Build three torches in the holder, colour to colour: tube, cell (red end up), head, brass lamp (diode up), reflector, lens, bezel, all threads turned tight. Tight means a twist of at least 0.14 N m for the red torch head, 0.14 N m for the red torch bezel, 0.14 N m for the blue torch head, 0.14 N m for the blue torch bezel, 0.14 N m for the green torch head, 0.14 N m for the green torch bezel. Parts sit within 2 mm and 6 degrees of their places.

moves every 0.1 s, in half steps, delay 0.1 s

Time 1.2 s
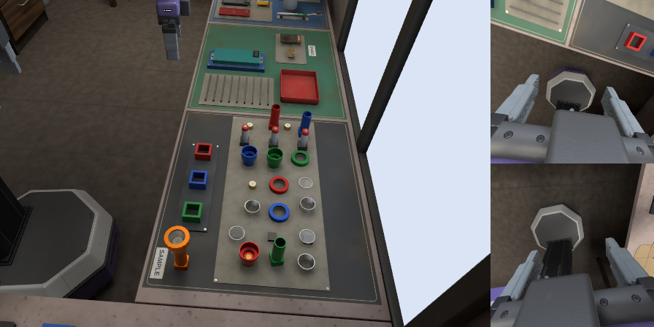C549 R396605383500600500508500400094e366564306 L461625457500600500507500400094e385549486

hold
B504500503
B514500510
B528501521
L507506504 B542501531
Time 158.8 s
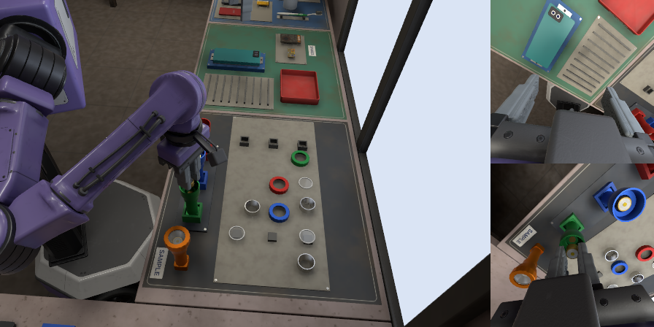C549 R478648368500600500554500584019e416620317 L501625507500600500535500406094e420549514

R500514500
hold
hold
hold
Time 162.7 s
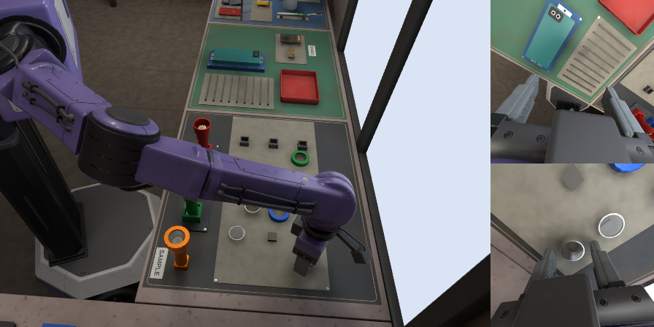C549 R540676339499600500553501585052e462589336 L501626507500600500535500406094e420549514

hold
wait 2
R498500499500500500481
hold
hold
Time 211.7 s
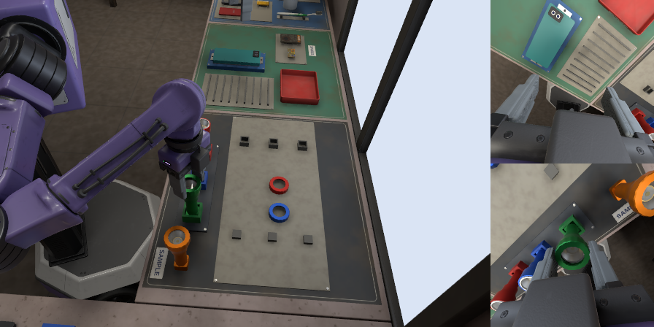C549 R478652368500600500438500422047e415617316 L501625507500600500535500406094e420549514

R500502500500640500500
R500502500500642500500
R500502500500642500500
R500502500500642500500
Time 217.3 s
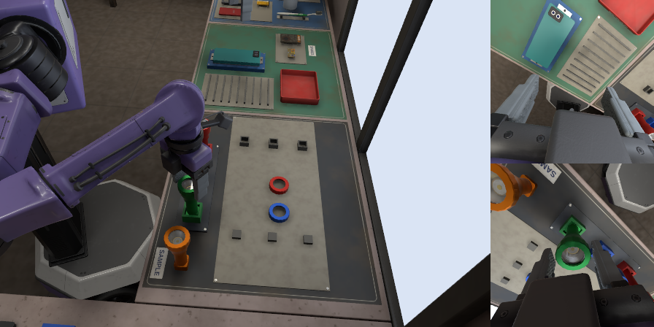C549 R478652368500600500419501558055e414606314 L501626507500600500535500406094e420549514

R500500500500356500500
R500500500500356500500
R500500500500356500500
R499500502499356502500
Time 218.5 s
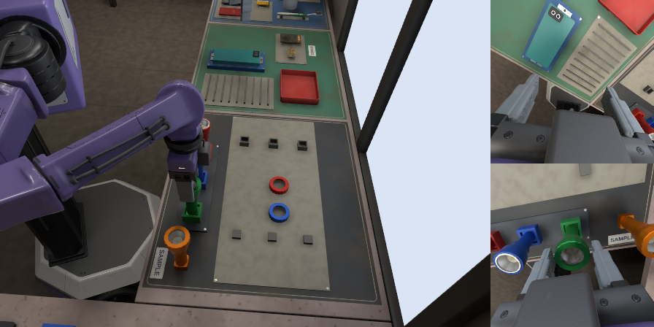C549 R478652368500600500498500400055e414598313 L501625507500600500535500406094e420549514

R500500500
hold
R500500500500524500488
R500500500500566500500
R500500500500606500500
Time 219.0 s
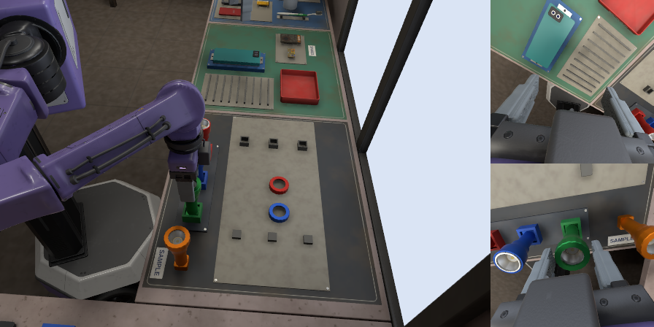C549 R478652368500600500496500400048e414598313 L501625507500600500535500406094e420549514

R500500500500630500500e502510501
R500500500500638500493
R500500500500640500504
R500500500500642500500
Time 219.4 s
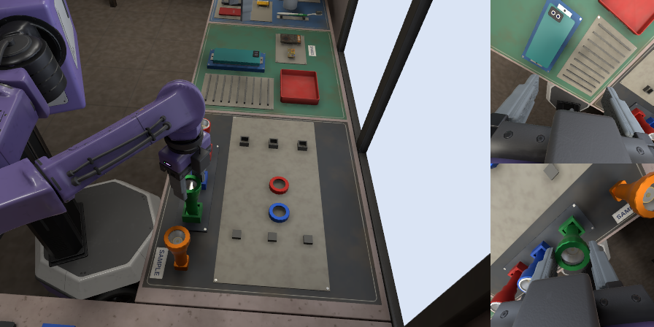C549 R478652368500600500437500423048e414600313 L501625507500600500535500406094e420548514

R499500502501642498500
R500500500501642498500
R500500500501640498500
R500500500500640500500
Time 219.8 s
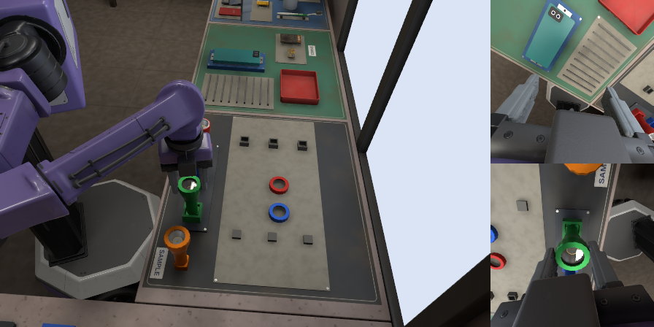C549 R478653368500600500400500492048e414603313 L501625507500600500535500406094e420549514

R500500500500640500500
R500500500500642500500
R500500500498642499500
R500500500498642499500e501518503
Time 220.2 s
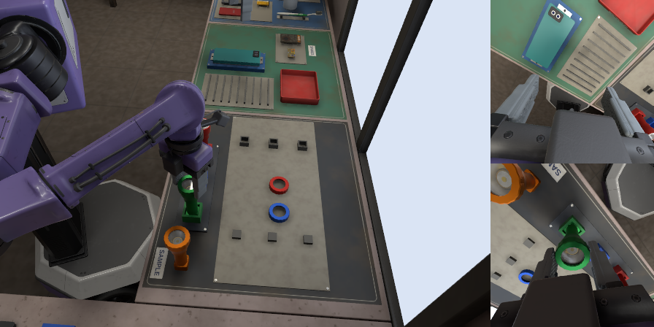C549 R478653368500600500425500566048e414606314 L501626507500600500535500406094e420549514

R500500500498640499500
R500500500500640500500
R500500500498640499500
R500500500498640499500
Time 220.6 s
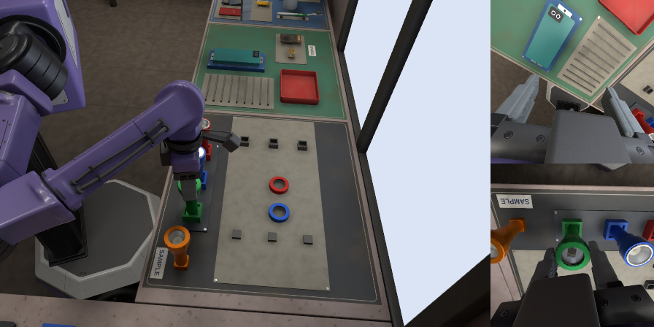C549 R478653368500600500495500600048e414610314 L501625507500600500535500406094e420548514

R500500500498640499500
R500500500500642500500
R500500500500642500500
R500500500500642500500
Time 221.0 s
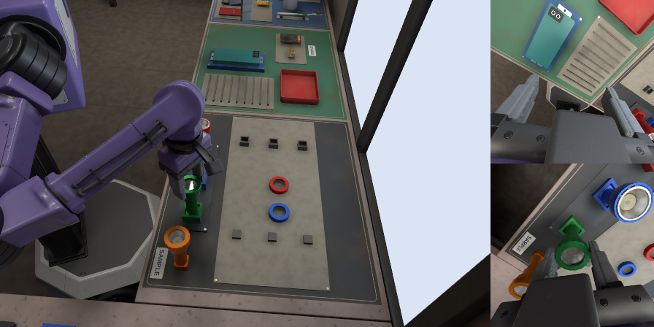C549 R478653368500600500568500573048e414614315 L501626507500600500535500406094e420548514

R500500500500640500500
R500500500500640500500
R500500500500640500500
R500500500500640500500
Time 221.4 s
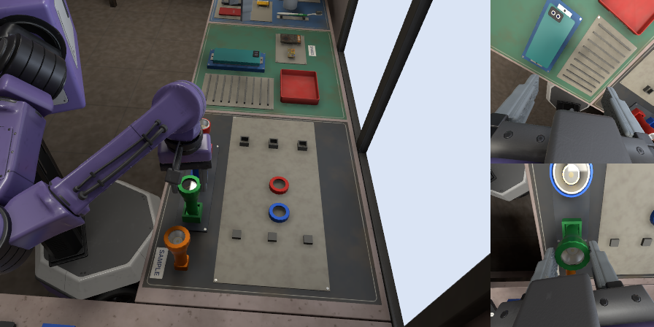C549 R478653368500600500600500502048e414620317 L501626507500600500535500406094e420548514

R500500500500640500500
R500500500500640500500
R500500500500640500500
R500500500500640500500
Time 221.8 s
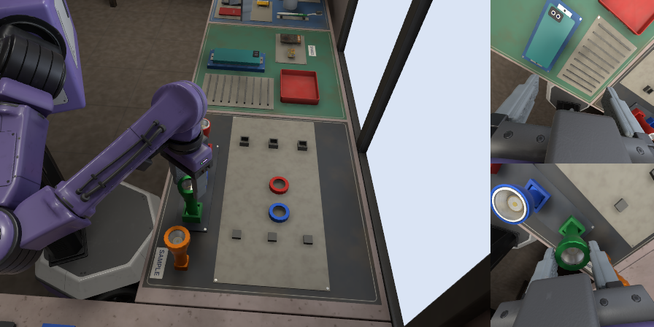C549 R478653368500600500571500429048e415625319 L501626507500600500535500406094e420548514

R500500500500642500500
R500500500500618500500
R500500500500574500500
hold
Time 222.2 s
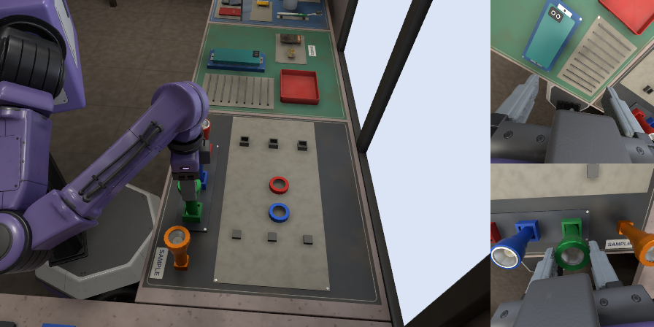C549 R478653368500600500500500400048e416631322 L501626507500600500535500406094e420548514

hold
hold
hold
R500500500500456500510
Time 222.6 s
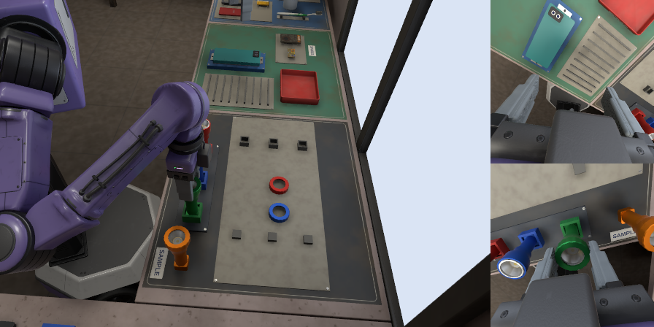C549 R478653368500600500486500401048e416632323 L501626507500600500535500406094e420548514

R500500500500412500508e496470482
R500500500500376500500
R499500502501364498500
R499498502501360498500
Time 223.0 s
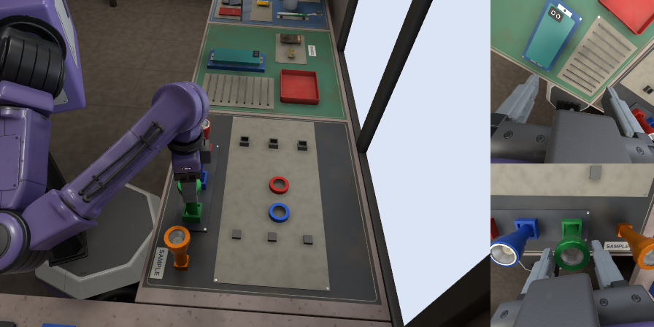C549 R478653368500600500524500403056e415629321 L501626507500600500535500406094e420549514

R499498502500360500500
R500498500500360500500
R500500500500360500500
R500500500500360500500
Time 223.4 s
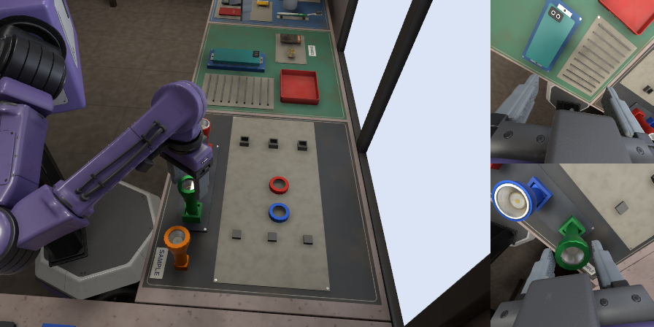C549 R478653368500600500586500449056e415622318 L501625507500600500535500406094e420549514

R500500500500360500500
R500500500500360500500
R500500500500360500500
R500500500500360500500
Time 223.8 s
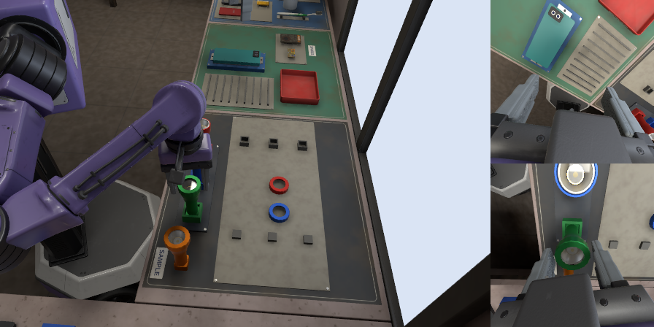C549 R478653368500600500596500526056e414616316 L501625507500600500535500406094e420549514

R500500500500360500500
R500500500500360500500
R500500500500358500500
R500500500500358500500
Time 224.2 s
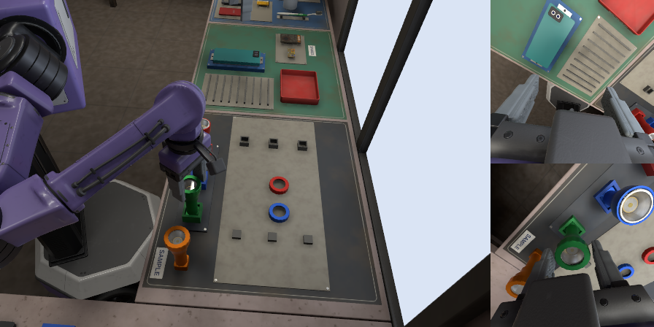C549 R478653368500600500548500587056e414611315 L501626507500600500535500406094e420549514

R500500500500358500500
R499498502500360500500
R500498500500360500500
R500500500500360500500
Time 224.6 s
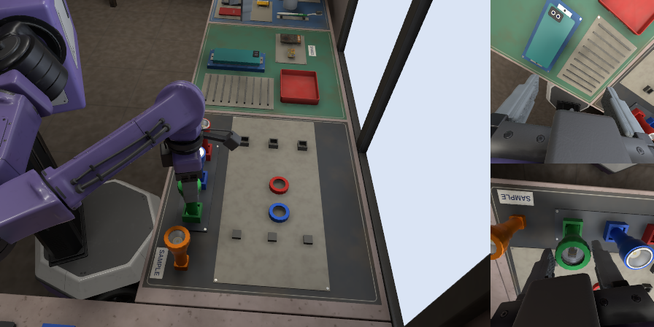C549 R478653368500600500470500595056e414607314 L501626507500600500535500406094e420549514

R500500500500360500500
R498500499500360500500
R500500500500360500500
R500500500500360500500
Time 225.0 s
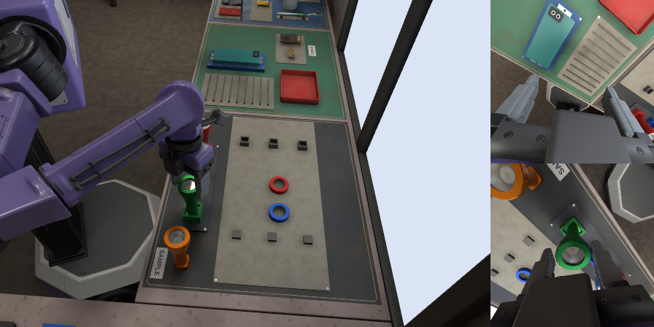C549 R478653368500600499411501545056e414604314 L501626507500600500535500406094e420549514

R500500500500358500500
R500500500500358500500
R499500502500358500500
R499500502499360502500
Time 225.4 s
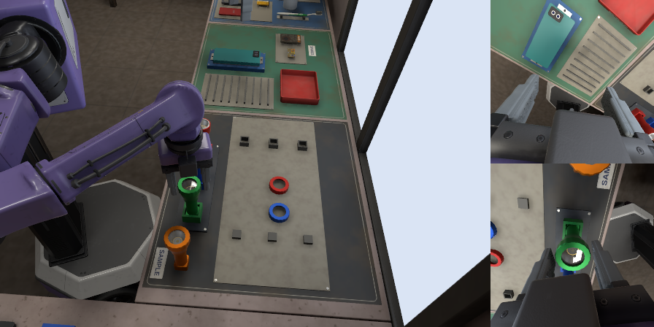C549 R478653368501600500405501467056e414601313 L501626507500600500535500406094e420549514

R499498502499360502500
R500500500499360502500
R500500500500366500500
R500500500500404500500
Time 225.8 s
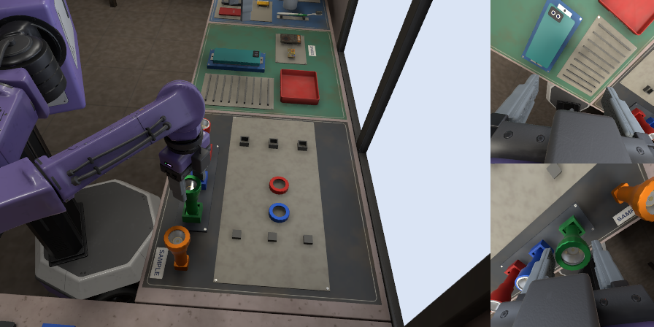C549 R478653368500600500457500409056e414599313 L501626507500600500535500406094e420549514

R498500499500446500500
hold
hold
hold
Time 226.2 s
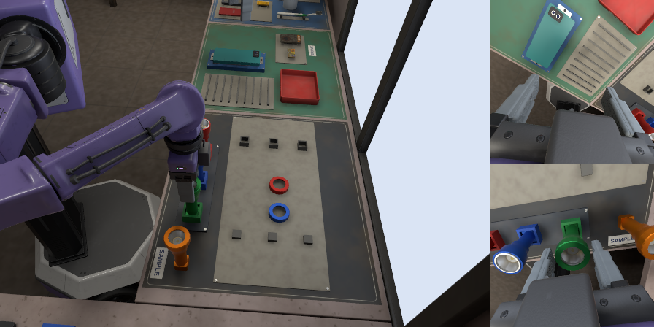C549 R478653368500600500499500400056e414598313 L501625507500600500535500406094e420549514

hold
R500498500500546500488
R500500500500592500500
R500500500500628500500
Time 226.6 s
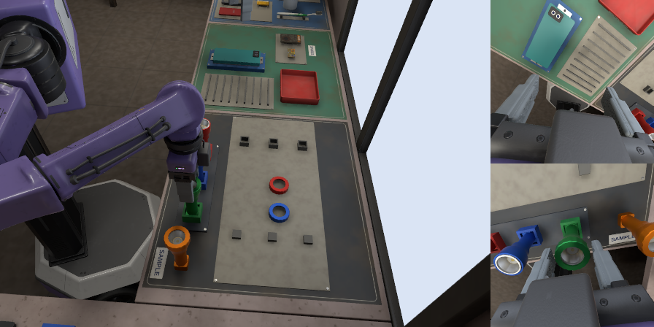C549 R477653368500600500488500401048e414598313 L501625507500600500535500406094e420549514

R500500500500640500493e500510500
R500500500500642500500
R500500500500642500500
R500500500500642500504
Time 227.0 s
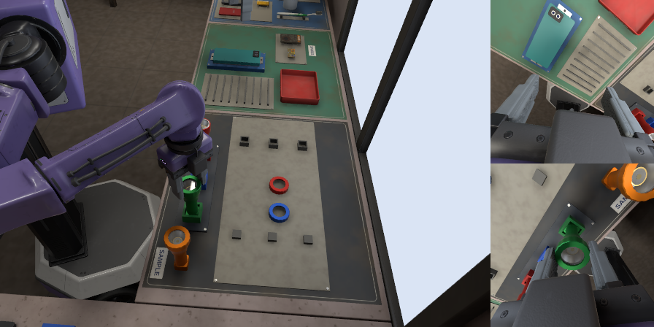C549 R478653368500600500422500438048e414600313 L501625507500600500535500406094e420549514

R500500500500644500500
R500500500500644500500
R500500500498644499500
R500500500498644499500
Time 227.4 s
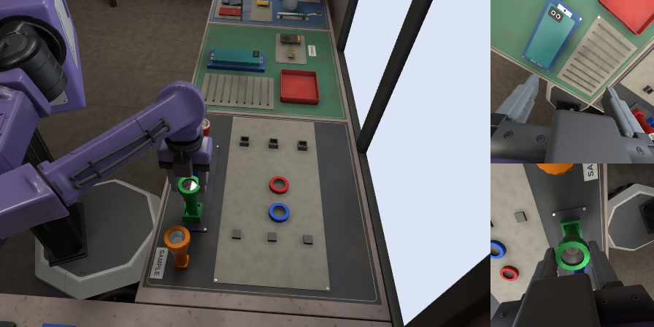C549 R478653368500600500401500515048e414603313 L501626507500600500535500406094e420549514

R500500500498644499500
R500500500500644500500
R500500500501642498500
R500500500500642500500
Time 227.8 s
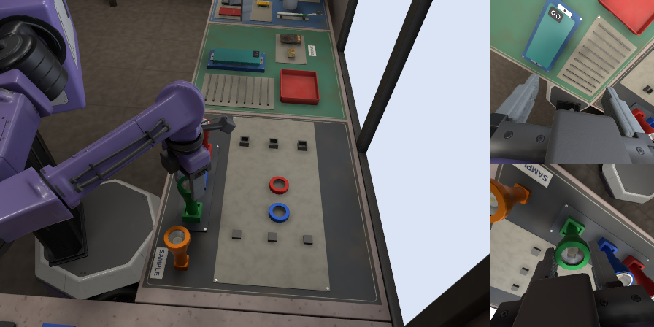C549 R478653368500600500443500582048e414606314 L501626507500600500535500406094e420549514

R500500500498644499500
R500500500500644500500
R500500500500644500500
R500500500500642500500
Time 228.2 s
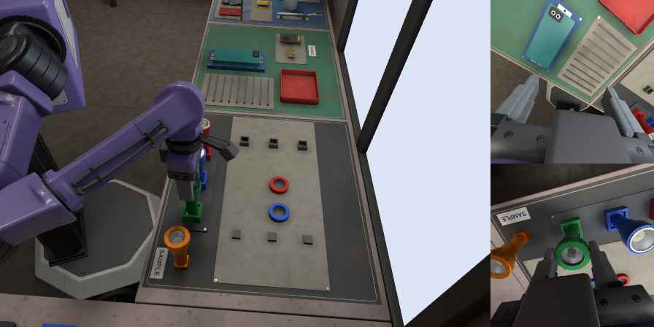C549 R478653368500600500521500598048e414610314 L501626507500600500535500406094e420549514

R500500500500644500500
R500500500500644500500
R500500500500644500500
R500500500500642500500e502526508
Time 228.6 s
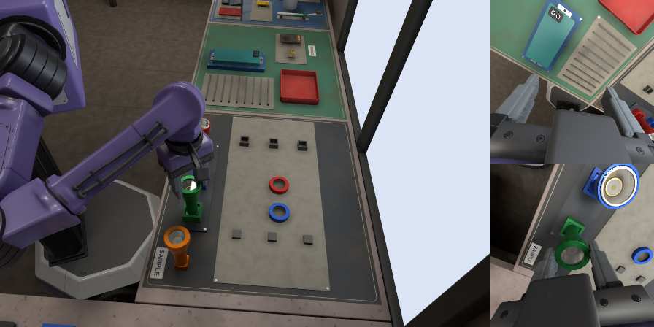C549 R478653368500600500586500552048e414615316 L501625507500600500535500406094e420549514

R500500500500642500500
R500500500500642500500
R500500500500644500500
R500500500500644500500
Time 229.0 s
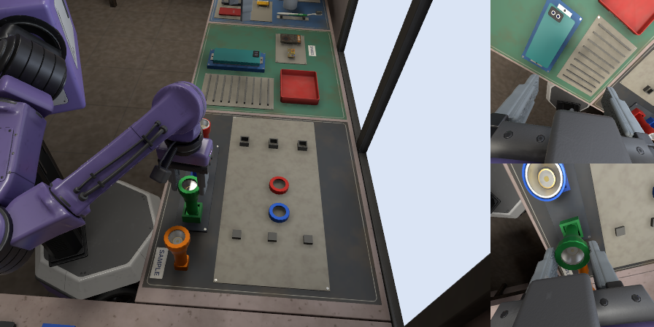C549 R478653368500600500596500474048e414620317 L501625507500600500535500406094e420549514

R499500502500636500500
R499500502500598500500
R500500500500554500500
hold
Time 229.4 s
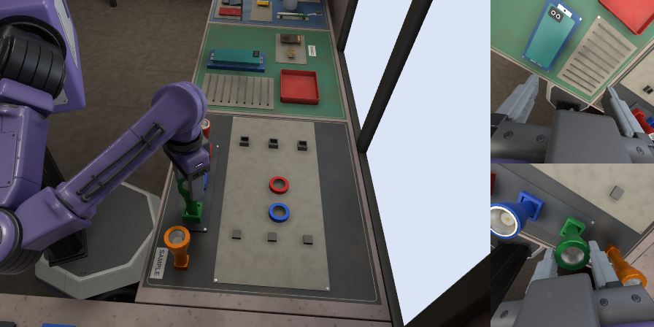C549 R478653368500600500557500418048e415625319 L501625507500600500535500406094e420549514

hold
hold
hold
R500500500500458500510
R500500500500414500508
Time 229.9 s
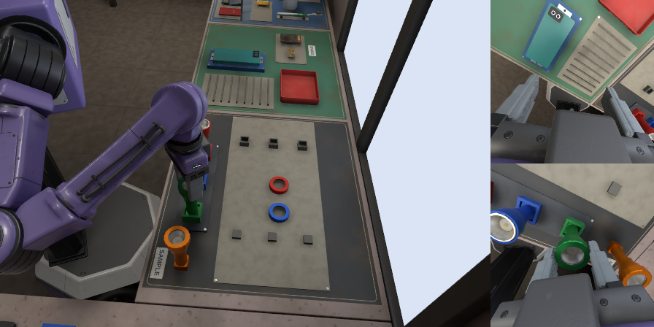C549 R478653368500600500553500415048e415626320 L501625507500600500535500406094e420549514

R500500500500380500500
R499500502500370500500
R499500502500368500500
R499498502500372500500
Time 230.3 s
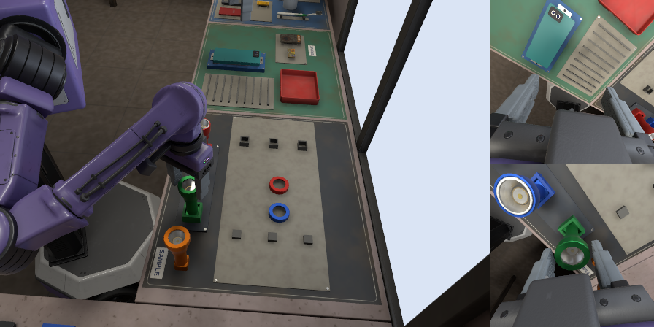C549 R478653368500600500590500456056e414622318 L501626507500600500535500406094e420549514

R500500500500408500500
R500500500500448500500
hold
hold
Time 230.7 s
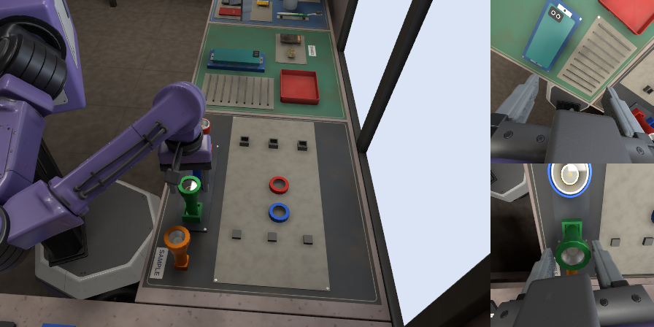C549 R478653368500600500599500512056e414617316 L501626507500600500535500406094e420549514

hold
hold
R500500500500546500488
R500500500500590500500
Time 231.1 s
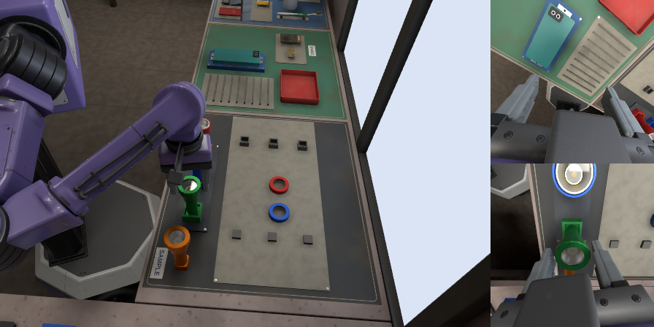C549 R478653368500600500599500514055e414617316 L501626507500600500535500406094e420549514

R500500500500624500500
R500500500500634500493
R500500500500624500500
R500500500500610500504
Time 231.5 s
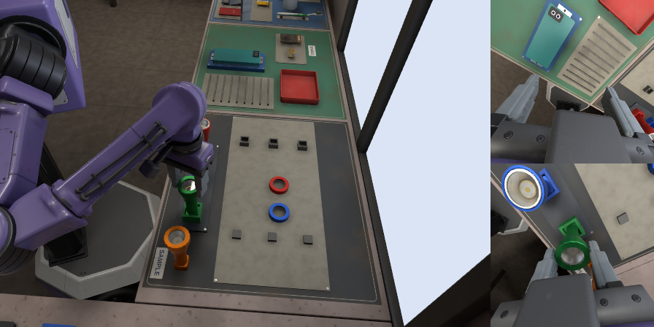C549 R478653368500600500587500450048e414621318 L501626507500600500535500406094e420549514

R500500500500586500500
R500500500500564500500
R500500500500540500500
hold
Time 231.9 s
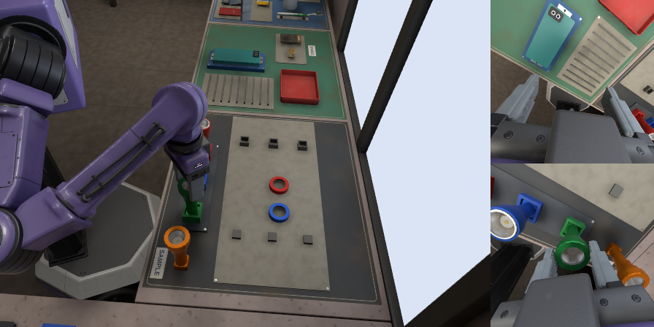C549 R478653368500600500555500416048e415626319 L501625507500600500535500406094e420549514

hold
hold
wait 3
R500500500500502500517
hold
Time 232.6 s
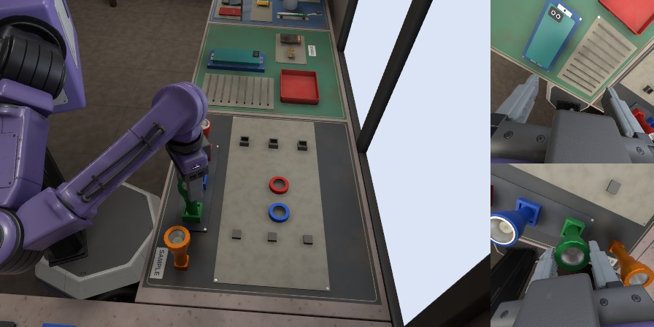C549 R478653368500600500550500413048e415626320 L501626507500600500535500406094e420549514

hold
hold
R500488500500496500500
R502468501500490500500
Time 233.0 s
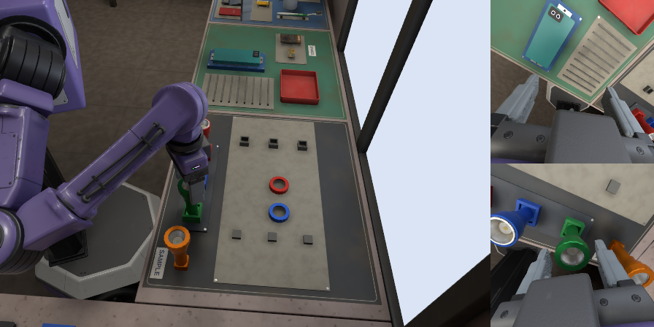C549 R478653368500600500549500413065e415626320 L501626507500600500535500406094e420549514

R520456502500464500500
R548460503500428500500
R575472504500394500500
R593486505500376500500
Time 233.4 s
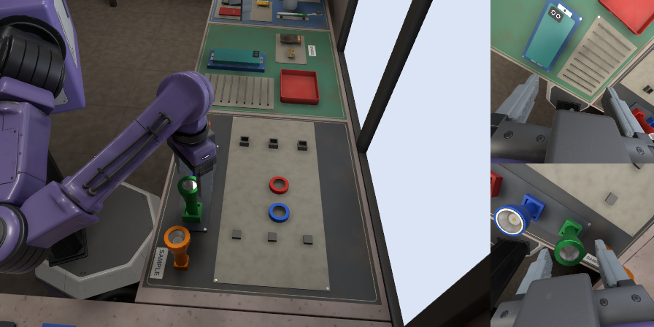C549 R482647368500600500569500428065e419622318 L500625507500600500535500406094e420549514

R599496506501370498500
R601504507501368498500
R599508506501366498500
R599514506501366498500
